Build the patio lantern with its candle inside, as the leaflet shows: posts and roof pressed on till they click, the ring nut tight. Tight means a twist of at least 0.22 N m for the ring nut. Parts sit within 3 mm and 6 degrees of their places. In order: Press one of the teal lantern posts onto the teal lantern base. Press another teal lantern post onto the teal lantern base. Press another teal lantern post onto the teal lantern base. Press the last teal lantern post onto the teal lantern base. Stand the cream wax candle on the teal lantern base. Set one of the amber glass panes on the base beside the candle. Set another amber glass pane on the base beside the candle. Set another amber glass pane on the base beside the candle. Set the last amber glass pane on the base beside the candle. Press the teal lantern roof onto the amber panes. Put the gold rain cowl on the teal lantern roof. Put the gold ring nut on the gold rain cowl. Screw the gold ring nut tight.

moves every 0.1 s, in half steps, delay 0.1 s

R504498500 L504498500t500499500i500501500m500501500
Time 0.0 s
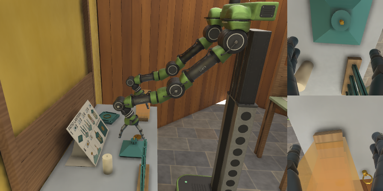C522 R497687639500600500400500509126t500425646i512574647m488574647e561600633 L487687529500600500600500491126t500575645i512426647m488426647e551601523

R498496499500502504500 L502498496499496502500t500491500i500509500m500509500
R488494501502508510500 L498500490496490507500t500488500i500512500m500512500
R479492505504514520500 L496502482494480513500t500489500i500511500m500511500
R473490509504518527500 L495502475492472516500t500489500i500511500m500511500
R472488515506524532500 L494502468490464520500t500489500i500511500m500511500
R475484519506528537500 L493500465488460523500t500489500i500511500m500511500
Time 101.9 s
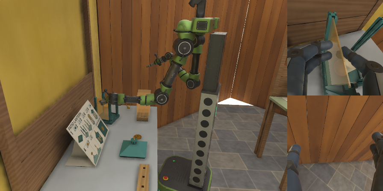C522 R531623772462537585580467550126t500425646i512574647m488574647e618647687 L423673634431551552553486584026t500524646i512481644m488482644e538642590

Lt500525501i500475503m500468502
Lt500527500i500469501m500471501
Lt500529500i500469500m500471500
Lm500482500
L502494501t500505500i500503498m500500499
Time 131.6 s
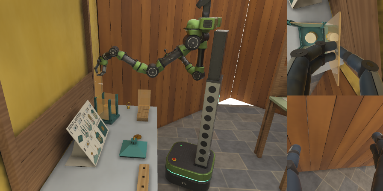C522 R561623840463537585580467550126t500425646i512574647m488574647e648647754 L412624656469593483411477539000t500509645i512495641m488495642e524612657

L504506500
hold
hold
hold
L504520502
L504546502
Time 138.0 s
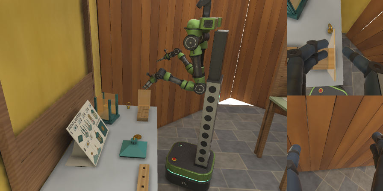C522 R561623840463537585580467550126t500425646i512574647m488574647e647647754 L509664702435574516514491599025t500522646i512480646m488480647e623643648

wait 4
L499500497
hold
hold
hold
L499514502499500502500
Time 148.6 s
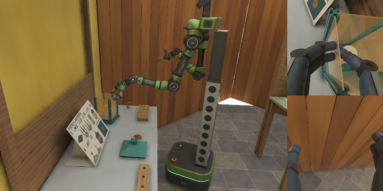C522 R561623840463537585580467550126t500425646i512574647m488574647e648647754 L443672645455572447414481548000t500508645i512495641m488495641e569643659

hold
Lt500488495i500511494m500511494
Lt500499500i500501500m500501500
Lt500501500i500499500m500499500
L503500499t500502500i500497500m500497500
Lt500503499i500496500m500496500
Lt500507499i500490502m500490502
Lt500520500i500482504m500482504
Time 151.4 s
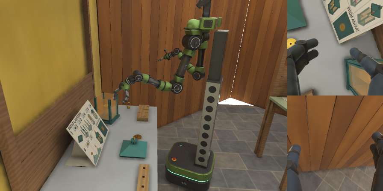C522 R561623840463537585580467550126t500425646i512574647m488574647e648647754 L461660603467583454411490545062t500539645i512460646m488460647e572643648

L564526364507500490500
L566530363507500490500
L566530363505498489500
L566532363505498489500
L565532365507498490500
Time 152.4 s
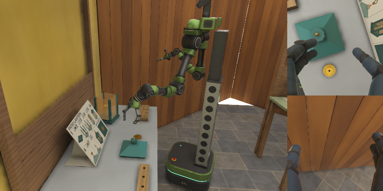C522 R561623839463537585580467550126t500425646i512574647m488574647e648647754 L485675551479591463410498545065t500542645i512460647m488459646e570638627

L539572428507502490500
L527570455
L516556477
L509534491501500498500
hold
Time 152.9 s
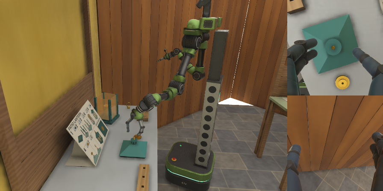C522 R561623839463537585580467550126t500425646i512574647m488574647e647647754 L490688541483593466411500545065t500542645i512460647m488459646e569635620

hold
hold
hold
L503512499t500496500i500503500m500503500
L502526501t500495500i500505500m500505500
L504546502t500495500i500505500m500505500
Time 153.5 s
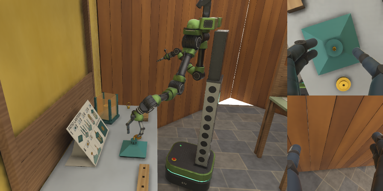C522 R561623839463537585580467550126t500425646i512574647m488574647e647647754 L490690541483593466411500545060t500539645i512462647m488461646e569634620

L504560502t500495500i500505500m500505500
L504562502t500495500i500505500m500505500
L502556501t500495500i500505500m500505500
L502542501t500495500i500505500m500505500
L504526502t500495500i500505500m500505500
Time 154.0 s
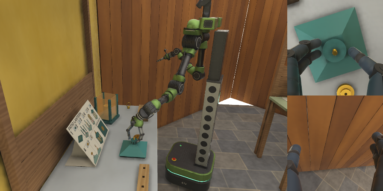C522 R561623839463537585580467550126t500425646i512574647m488574647e647647754 L490701541483593466411500545046t500532645i512469647m488468647e568634619

L504514502t500495500i500505500m500505500
Lt500495500i500505500m500505500
Lt500501500i500505500m500505500
Lt500499500i500501500m500501500
Lt500485495i500511497m500511497
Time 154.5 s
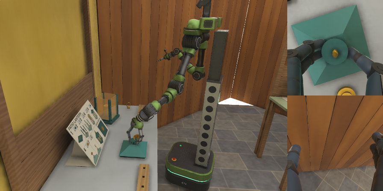C522 R561623839463537585580467550126t500425646i512574647m488574647e647647754 L491703541483593466411500545039t500529646i512473647m488472647e568633618

L502500501t500489497i500507498m500507498
L502494501t500491498
L504486502m500508498
L504474502t500490498i500507498m500509498
L504460502i500508497
L502450501t500489497i500509497m500509498
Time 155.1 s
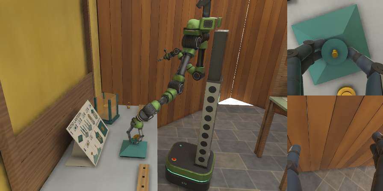C522 R560623839463537585580467550126t500425646i512574647m488574647e647647754 L491702541484593467411500545037t500527645i512474647m488473646e568634619

L502448501t500488497i500510498m500510498
L502460501t500487497i500511498
Lt500486496i500511497m500511497
hold
Lt500485495i500513496m500512497
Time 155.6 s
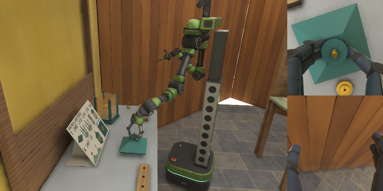C522 R561623839463537585580467550126t500425646i512574647m488574647e647647754 L491695541483593466411500545036t500527645i512474647m488473646e569634620

hold
Lt500483495i500514496m500514497
hold
Lt500482494i500516495m500515496
L503482504
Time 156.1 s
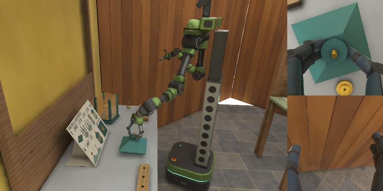C522 R561623839463537585580467550126t500425646i512574647m488574647e647647754 L491695541483593466411500545036t500527645i512474647m488473647e569634620

L499462506t500480493i500517495m500516495
L494436517501502498500
L484414532504504497500t500479492i500518494m500518494
L471402553504506497500
L460400571502508496500t500477492i500520494m500519494
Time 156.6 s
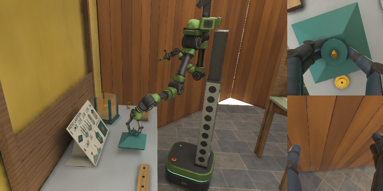C522 R561623839463537585580467550126t500425646i512574647m488574647e647647754 L488684545484593468412501547035t500526645i512474647m488473647e568635621

L450402587502508496500
L444406597502508496500t500476491i500521493m500520494
L442410603501508498500t500475490m500521493
L443414605500508500500i500522493m500522493
L442418607502508501500t500474489i500523492
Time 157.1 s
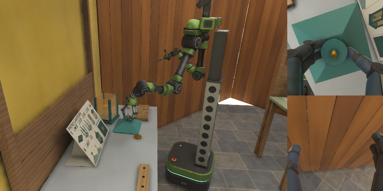C522 R560623839463537585580467550126t500425646i512574647m488574647e647647754 L477666563484594469414502551035t500526645i512474647m488473647e564635627

L441420609502508501500t500473489m500523492
L440422611502508501500i500524492m500524492
L439424613500508500500t500472488i500525491
L438426614500508500500t500471487m500525491
L437428616i500526490
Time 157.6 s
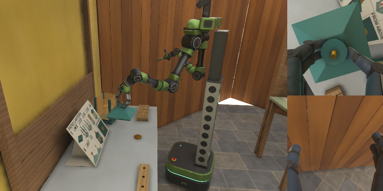C522 R561623839463537585580467550126t500425646i512574647m488574647e648647754 L465652584482594470417502556035t500526644i512474647m488473646e557634632

L437432616500506500500t500470487i500527490m500526491
L438436619502508501500t500469486m500527490
L437442621502508501500i500528489
L435446622501508503500t500468485i500529489m500528489
L434452623499506502500
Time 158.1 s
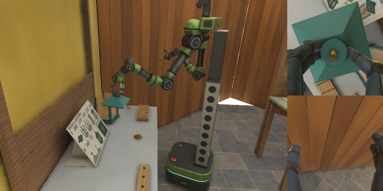C522 R561623839463537585580467550126t500425646i512574647m488574647e648647754 L452641607481594472420502560035t500525644i512474646m488473646e547630639

L432456622499506502500t500467484i500530488m500529488
L433462625500506500500
L432468627500508500500
L432478627500508500500
L432490627501508503500
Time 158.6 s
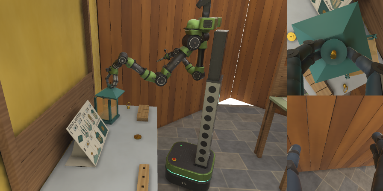C522 R560623839463537585580467550126t500425646i512574647m488574647e648647754 L438635632480594472423502563035t500525644i512474646m488473646e537624648

L439508617501508503500
L448530599501508503500
L463548573
L479556546
L493548523500502500500
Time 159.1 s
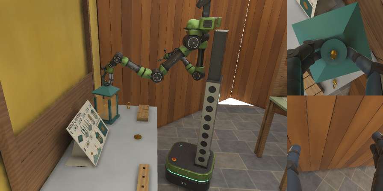C522 R560623840463537585580467550126t500425646i512574647m488574647e648647754 L427641650478594473425502566035t500525644i512474646m488473646e533621655

hold
hold
hold
hold
hold
L502500501499500497500
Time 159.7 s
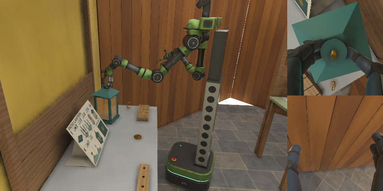C522 R561623840463537585580467550126t500425646i512574647m488574647e648647754 L427645651478594473426502567035t500525644i512474646m488473646e534622656

L502506501500500496500
L502510501
L502512501
L504516502
L504520502
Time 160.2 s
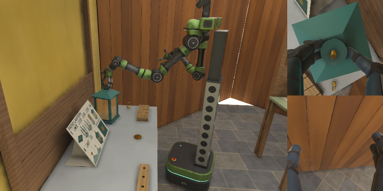C522 R561623839463537585580467550126t500425646i512574647m488574647e648647754 L426648651480594473426503567035t500525644i512474646m488473646e533622656

L504522502
L504524502
L504524502
L504530500
L504534500
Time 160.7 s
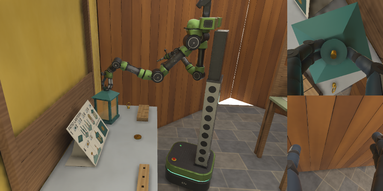C522 R561623840463537585580467550126t500425646i512574647m488574647e648647754 L427651651479594473426503567035t500525644i512474646m488473646e534622656

L504536500
L503536499t500466483i500529489m500529490
L504534500
L504526500
L504518500
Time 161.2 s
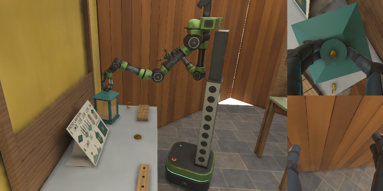C522 R561623840463537585580467550126t500425646i512574647m488574647e648647754 L426651651480594472426504567035t500525644i512474646m488472645e533622656

L504510500
L504502500
hold
hold
hold
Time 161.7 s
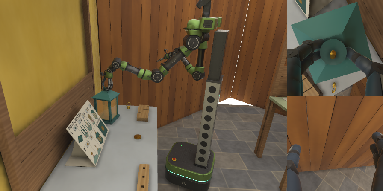C522 R561623840463537585580467550126t500425646i512574647m488574647e648647754 L426651651480594473426504567035t500524644i512473646m488472646e533622656

L504502500
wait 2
L504504500t500476491i500527491m500525494
Lt500490500i500509500m500507501
Lt500518507i500483505m500484506
Lt500542503i500460502m500464503
Lt500543501i500460500m500458499
Lt500533495i500470495m500469495
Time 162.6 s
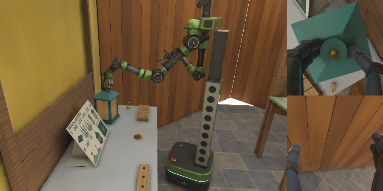C522 R561623840463537585580467550126t500425646i512574647m488574647e648647754 L427651651480594473426503567085t500551650i512448652m488449652e534622656

Lt500516496i500485496
hold
Lt500503499i500496499m500497499
L504486502t500492500i500508500m500508500
L502464501t500488500i500511500m500512500
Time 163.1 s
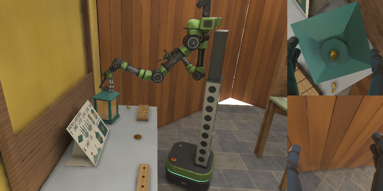C522 R561623840463537585580467550126t500425646i512574647m488574647e648647754 L427651651480594473426503567126t500575646i512427647m488427647e534622656

L504434497498500504500t500489499i500510499m500511499
L504410491494498508500t500490499i500509499m500510499
L512416472487496516500t500490500i500510500m500511500
L520448443480494526500t500488500i500511500m500512500
L530494414478492531500t500488500i500512500m500512500
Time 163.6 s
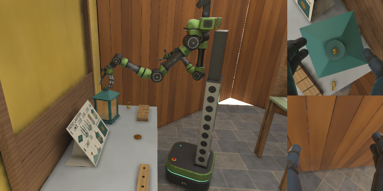C522 R561623840463537585580467550126t500425646i512574647m488574647e648647754 L427639649475592469425502566094t500557646i512444647m488446647e534623655

L539532392477492529500t500489498i500511498m500512495
L546558382482492522500t500489492i500511493m500512490
L554572379486494515500t500488487i500512487m500513485
L559580382491494509500t500488486i500512486m500511488
L564584387496494503500t500489491i500511491m500511494
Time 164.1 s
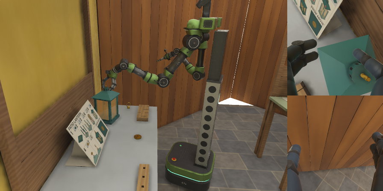C522 R561623840463537585580467550126t500425646i512574647m488574647e648647754 L434646627463583457422497562055t500537636i512464637m488467634e550634650

L567584388502496496500t500490496i500510496m500503498
L572584393507496490500t500497499i500503499m500505500
L577584395512498486500t500499499i500501499m500501499
L584586404516500481500t500495498i500503499m500505499
L590586409520500479500t500497500i500503500m500502500
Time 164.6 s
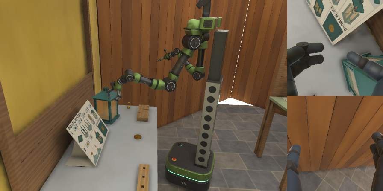C522 R561623840463537585580467550126t500425646i512574647m488574647e648647754 L447663606468585459420499560037t500528629i512473631m488474630e559638643

L598588417523500476500t500495498i500504499m500504499
L601586423526500475500t500500501i500501500m500500501
L608584431528498476500
L614584438528498476500
L617584445529496479500m500499500
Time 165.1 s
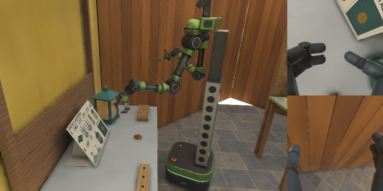C522 R561623839463537585580467550126t500425646i512574647m488574647e648647754 L467681590482595474420502560031t500525629i512477630m488477631e565639637

L618586452528496480500
L619588459527496482500
L608590467526494484500
L591594474525494486500
L566590484521494488500
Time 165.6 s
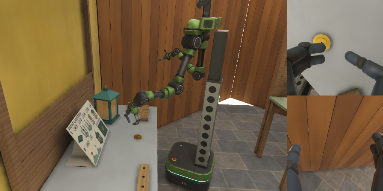C522 R561623839463537585580467550126t500425646i512574647m488574647e648647754 L489699581495600491419501558032t500525630i512476630m488476631e571640633

L543580490515496492500
L524558496
L513534500
hold
hold
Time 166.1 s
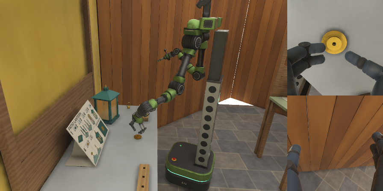C522 R560623839463537585580467550126t500425646i512574647m488574647e647647754 L496712580500600500418500557032t500525630i512476630m488476631e570639630

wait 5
L500498500
hold
hold
hold
L502510501
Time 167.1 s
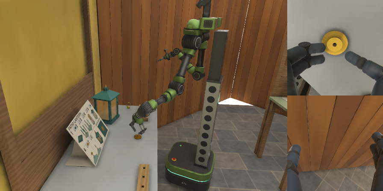C522 R561623839463537585580467550126t500425646i512574647m488574647e648647754 L496712580500600500418500557032t500525630i512476630m488476631e570639630

L502524501
L504538502
L502544501
L502536501500500500500
L502526501
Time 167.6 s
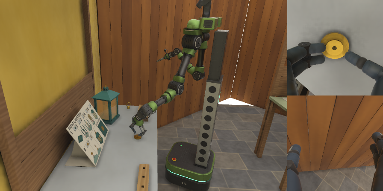C522 R561623839463537585580467550126t500425646i512574647m488574647e648647754 L496718580500600500418500557032t500525630i512476630m488476631e569638628

hold
hold
hold
hold
Lt500496500i500504500m500504500
Lt500495500i500505500m500505500
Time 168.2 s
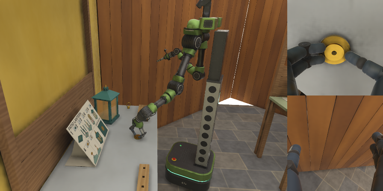C522 R561623840463537585580467550126t500425646i512574647m488574647e648647754 L496721580500600500418500557030t500524629i512477630m488476631e568638628

Lt500495500m500505500
Lt500495500i500500501m500505500
Lt500495500i500499500m500500499
Lt500498499i500502499m500502499
L502498501t500498498i500503498m500503498
L503492499t500497498i500505498m500505498
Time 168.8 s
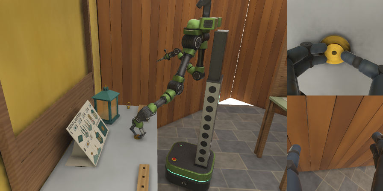C522 R561623840463537585580467550126t500425646i512574647m488574647e647647754 L496721580500600500418500557022t500518629i512479631m488480631e568638628

L502484501i500505498m500505498
L502476501t500496498i500505498m500505498
L502472501t500495497
L502470501t500494497i500505498m500505498
L502468501
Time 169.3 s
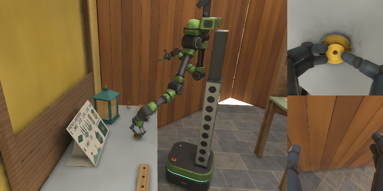C522 R561623839463537585580467550126t500425646i512574647m488574647e647647754 L496717580500600500418500557020t500518629i512480630m488481630e569638629

L502466501
L502468501t500492496i500506498m500506498
L502476501
Lt500491495i500507497m500507497
hold
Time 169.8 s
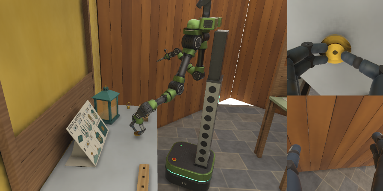C522 R561623839463537585580467550126t500425646i512574647m488574647e648647754 L496712580500600500418500557020t500518629i512480631m488481631e570639630

Lt500490494i500509496m500508496
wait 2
L499474502502502501500t500489493i500510496m500509495
L495450506502504501500
L482422518502508501500
L469406531504512502500
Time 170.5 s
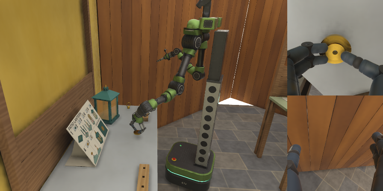C522 R561623839463537585580467550126t500425646i512574647m488574647e648647754 L495708580500600501418500558020t500518629i512480631m488481631e570639630

L452394547504514502500
L438390561504516502500
L429392570502516501500
L424396576500516500500
L420398579500516500500
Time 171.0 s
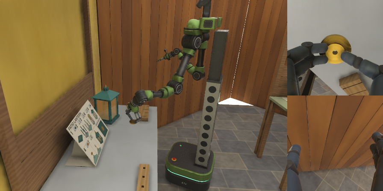C522 R561623839463537585580467550126t500425646i512574647m488574647e648647754 L484688590499600502424498565020t500518628i512480631m488481631e565637632

L420400583500516500500
L418400584502516501500
L419404585502516501500
L418404584502516501500
L417404586500514500500
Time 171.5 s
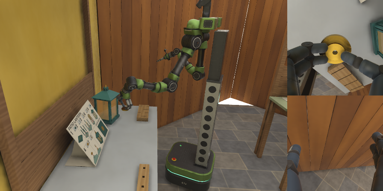C522 R561623839463537585580467550126t500425646i512574647m488574647e648647754 L468669606499600502432498573020t500518628i512480631m488481631e553632633

L418404587500514500500
L418404587500514500500
L420406588502516501500
L419406589502516501500
L419406589502516501500
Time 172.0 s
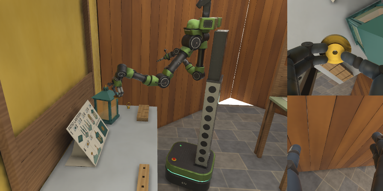C522 R561623839463537585580467550126t500425646i512574647m488574647e648647754 L451651623500600502439498580020t500518628i512480631m488481631e538622636

L418406591500516500500
L419410594500516500500
L418420596499516502500
L425448592501518503500
L433480580501518503500
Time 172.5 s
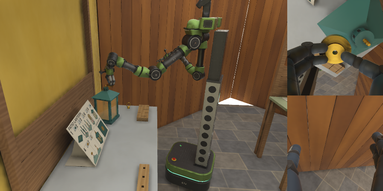C522 R561623839463537585580467550126t500425646i512574647m488574647e648647754 L435635641500600502449498586020t500518628i512480631m488481631e522607642

L453512557502516501500
L474532534
L490530515500506500500
hold
hold
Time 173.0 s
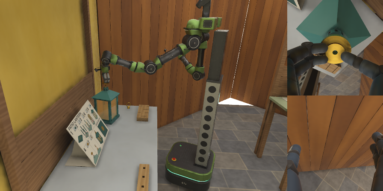C522 R561623840463537585580467550126t500425646i512574647m488574647e648647754 L427638650501600503456498590020t500518628i512480631m488481631e518602645

hold
L504498502499500502500
hold
hold
hold
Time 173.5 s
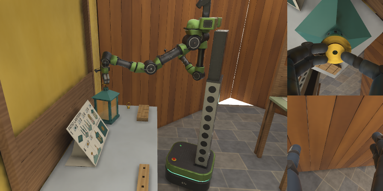C522 R561623840463537585580467550126t500425646i512574647m488574647e648647754 L427639650500600502456498590020t500518628i512480631m488481631e518602645

L504500502498500504500
L505502503496500504500
L505506503
L505510503
L504510502
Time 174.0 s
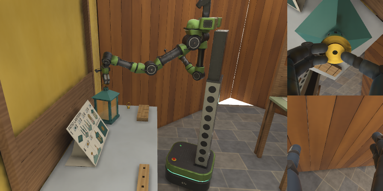C522 R561623839463537585580467550126t500425646i512574647m488574647e648647754 L427640650499600500456499590020t500518628i512480631m488481631e519604646

L504512502
L504512502
L504514502
L504514502
L504512502
